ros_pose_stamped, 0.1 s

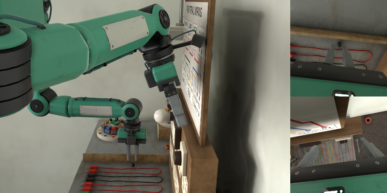R 573 -248 409, 35 0 -94, 0 -100 0, 110. L 442 208 43, 0 1 -100, 100 -7 0, 20. Base. Camera 502 -928 653, -1 96 -30, 100 1 1
right_pose: {position: {x: 0.5734, y: -0.2478, z: 0.4092}, orientation: {x: -0.984, y: 0.000, z: -0.176, w: 0.001}}
right_gripper: {position: 0.1100}
left_pose: {position: {x: 0.4420, y: 0.2080, z: 0.0427}, orientation: {x: -0.730, y: -0.683, z: -0.002, w: 0.002}}
left_gripper: {position: 0.0196}
base: {forward: 0.0000, left: 0.0000, turn_left: 0.000}

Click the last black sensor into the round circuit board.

right_pose: {position: {x: 0.5733, y: -0.2476, z: 0.4092}, orientation: {x: -0.984, y: 0.000, z: -0.176, w: 0.000}}
left_pose: {position: {x: 0.4420, y: 0.2093, z: 0.0399}, orientation: {x: -0.732, y: -0.681, z: -0.004, w: 0.001}}
